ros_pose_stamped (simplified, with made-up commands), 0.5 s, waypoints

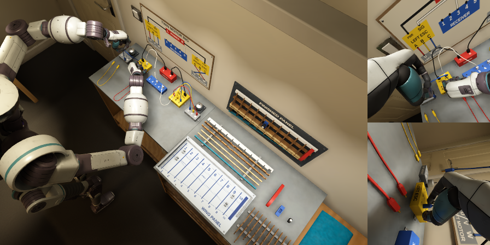R 846 146 38, 74 15 -66, -2 98 21, 14, tips 21 34 153, 23 83 155, 9 54 90. L 779 193 239, 0 0 -100, -100 -1 0, 0, tips 24 -49 134, 28 -65 135, 9 -55 79. Base. Camera 286 -821 1421, 30 31 -90, 70 -71 -1
right_pose: {position: {x: 0.8464, y: 0.1456, z: 0.0377}, orientation: {x: 0.035, y: 0.909, z: 0.099, w: 0.403}}
right_gripper: {position: 0.0141}
right_thumb: {thumb_x: 0.0208, thumb_y: 0.0340, thumb_z: 0.1530}
right_index: {index_x: 0.0228, index_y: 0.0832, index_z: 0.1551}
right_middle: {middle_x: 0.0089, middle_y: 0.0537, middle_z: 0.0897}
left_pose: {position: {x: 0.7792, y: 0.1932, z: 0.2389}, orientation: {x: -0.711, y: 0.703, z: 0.001, w: 0.001}}
left_gripper: {position: 0.0000}
left_thumb: {thumb_x: 0.0240, thumb_y: -0.0493, thumb_z: 0.1340}
left_index: {index_x: 0.0277, index_y: -0.0651, index_z: 0.1354}
left_middle: {middle_x: 0.0087, middle_y: -0.0554, middle_z: 0.0788}
base: {forward: 0.0000, left: 0.0000, turn_left: 0.000}

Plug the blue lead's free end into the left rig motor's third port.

right_pose: {position: {x: 0.7547, y: 0.1717, z: 0.1149}, orientation: {x: 0.051, y: 0.894, z: 0.142, w: 0.423}}
right_gripper: {position: 0.0138}
right_thumb: {thumb_x: 0.0210, thumb_y: 0.0341, thumb_z: 0.1531}
right_index: {index_x: 0.0227, index_y: 0.0823, index_z: 0.1552}
right_middle: {middle_x: 0.0082, middle_y: 0.0545, middle_z: 0.0929}
left_pose: {position: {x: 0.7792, y: 0.1932, z: 0.2386}, orientation: {x: -0.711, y: 0.703, z: 0.001, w: 0.001}}
left_thumb: {thumb_x: 0.0263, thumb_y: -0.0640, thumb_z: 0.1255}
left_index: {index_x: 0.0308, index_y: -0.0526, index_z: 0.1280}
left_middle: {middle_x: 0.0087, middle_y: -0.0555, middle_z: 0.0794}
base: {forward: 0.0000, left: -0.0001, turn_left: 0.000}
